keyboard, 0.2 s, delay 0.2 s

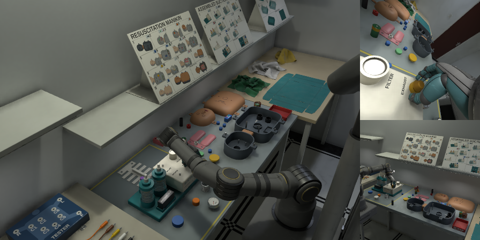R 40 918 1058, 1 100 0, 87 -1 49, 36, tips 12 15 104, 20 63 105, 6 63 105. Base. Camera 1018, 0 55 84, 100 0 0

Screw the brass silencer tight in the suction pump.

> a1 q16 z4
